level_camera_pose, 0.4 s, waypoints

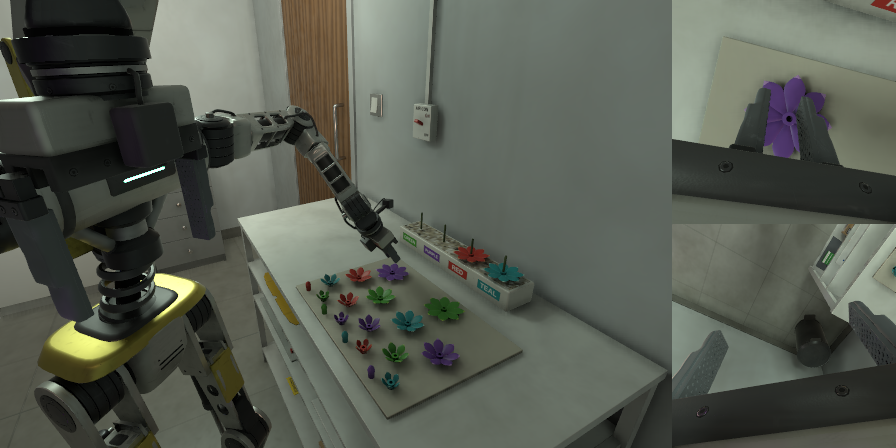R -152 133 247, 0 100 0, 38 0 92, 110. L 137 519 911, 48 84 25, 46 0 -89, 25. Base. Camera 583, -2 41 91, 100 5 0
R462533312500600500538500592110 L534630478548584525546500411025 B500500500

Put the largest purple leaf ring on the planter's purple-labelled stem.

L534631474549584524543500410025
